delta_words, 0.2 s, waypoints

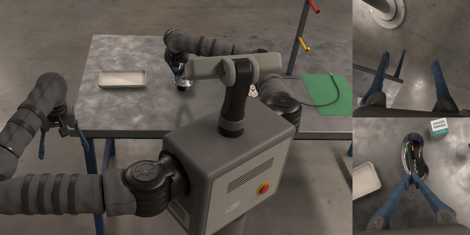R 51 991 1502, 9 89 45, 98 -1 -18, 1. L -320 913 909, 0 100 0, -96 0 -28, 124. Camera 1090, 3 64 77, 100 -4 0

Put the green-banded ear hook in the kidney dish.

R right 19 up 2 away 44 ccw 1 close 1
